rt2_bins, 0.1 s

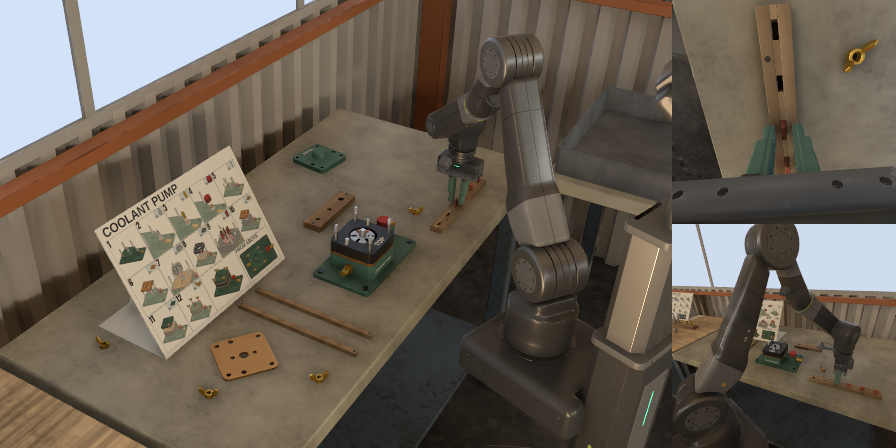R 502 -218 40, 0 0 -100, 95 32 0, 16. Base. Camera -678 1226 1169, 63 -55 -55, -65 -76 1

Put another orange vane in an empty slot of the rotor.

0 128 128 128 128 128 128 255 128 128 128
